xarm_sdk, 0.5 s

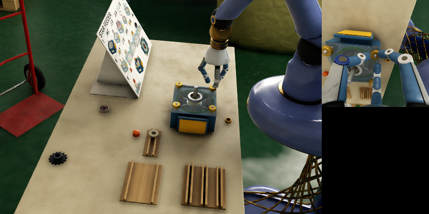R 365 -7 118, -1 1 -100, -98 21 1, 23, tips 0 -21 144, 20 3 144, -12 13 143. Base. Camera 186 1270 980, 22 -76 -61, -95 -31 4
arm.set_servo_cartesian([364.6, -7.1, 117.6, 179.5, 0.6, -102.4])
arm.set_gripper_position(138)
arm.move_thumb(0.0, -20.9, 144.0)
arm.move_index(19.9, 3.3, 143.8)
arm.move_middle(-11.9, 12.9, 143.4)
base.move(0.0, 0.0, 0.0)

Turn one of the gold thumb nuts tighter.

arm.set_servo_cartesian([377.4, -3.4, 142.0, 180.0, 0.7, -45.6])
arm.set_gripper_position(209)
arm.move_thumb(0.0, -25.8, 146.4)
arm.move_index(22.3, 12.0, 146.0)
arm.move_middle(-21.9, 13.3, 146.2)
base.move(-0.1, 0.0, 0.0)
